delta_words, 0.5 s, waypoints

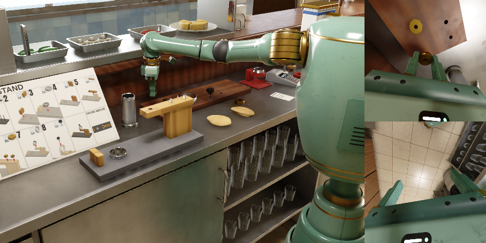R 954 374 1331, 0 100 0, -92 0 39, 110. L -118 569 1468, 0 100 1, -3 1 -100, 29. Base. Camera 1557, 0 43 90, 100 -1 0

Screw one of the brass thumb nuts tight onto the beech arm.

R right 0 L right 33 up 66 near 109 ccw 32 close 13 B500500500
